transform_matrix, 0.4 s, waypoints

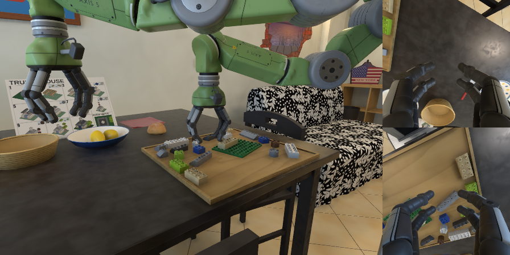R 353 153 109, 1 0 -100, 34 94 0, 45, tips 18 -31 146, 18 30 147, -18 30 147, -18 -31 146. L 399 511 215, 0 0 -100, -39 92 0, 44, tips 18 30 147, 18 -30 146, -18 -30 146, -18 30 146. Base. Camera -137 541 303, 80 -54 -26, -56 -83 -1
right matrix: -0.942 0.337 0.007 0.353 0.337 0.942 -0.002 0.153 -0.007 0.000 -1.000 0.109; gripper: 0.045; thumb: 0.018 -0.031 0.146; index: 0.018 0.030 0.147; middle: -0.018 0.030 0.147; ring: -0.018 -0.031 0.146
left matrix: -0.920 -0.391 0.004 0.399 -0.391 0.920 -0.001 0.511 -0.004 -0.002 -1.000 0.215; gripper: 0.044; thumb: 0.018 0.030 0.147; index: 0.018 -0.030 0.146; middle: -0.018 -0.030 0.146; ring: -0.018 0.030 0.146
base: 0.000 0.000 0.000

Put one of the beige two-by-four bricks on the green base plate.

right matrix: -1.000 -0.028 0.004 0.314 -0.028 1.000 -0.003 0.222 -0.004 -0.004 -1.000 0.087; thumb: 0.018 -0.030 0.146; middle: -0.018 0.031 0.147
left matrix: -0.920 -0.391 0.004 0.399 -0.391 0.920 -0.001 0.510 -0.003 -0.003 -1.000 0.214; gripper: 0.045; index: 0.018 -0.030 0.147; middle: -0.018 -0.030 0.147; ring: -0.018 0.030 0.147
